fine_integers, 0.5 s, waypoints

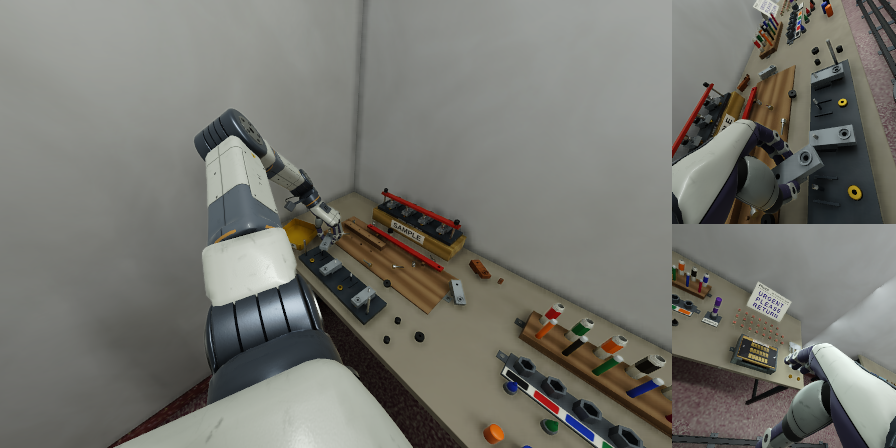R 340 -497 433, 0 0 -100, 100 0 0, 96, tips 15 -12 123, 21 106 124, 4 106 125, -13 107 122, -28 104 102. L 306 663 91, 0 0 -100, -73 69 0, 24, tips 15 -26 124, 24 -66 126, 7 -66 125, -10 -42 56, -22 -42 51. Base. Head 67 36. Camera 85 80 610, 32 74 -59, 92 -40 0
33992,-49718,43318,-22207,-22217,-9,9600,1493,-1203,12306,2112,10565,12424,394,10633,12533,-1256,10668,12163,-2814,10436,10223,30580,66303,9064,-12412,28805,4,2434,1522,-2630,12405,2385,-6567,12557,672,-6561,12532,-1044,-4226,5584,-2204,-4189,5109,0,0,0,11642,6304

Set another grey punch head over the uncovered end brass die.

33986,-49728,43316,-22208,-22219,-8,9600,1492,-1200,12307,2112,10562,12425,393,10631,12533,-1256,10666,12164,-2815,10434,10224,26908,66327,8576,-5309,30977,-47,941,1710,-4847,11716,2245,-5442,12225,603,-5451,12117,-1065,-4251,5555,-2164,-4185,5105,6,-3,2,11631,6304
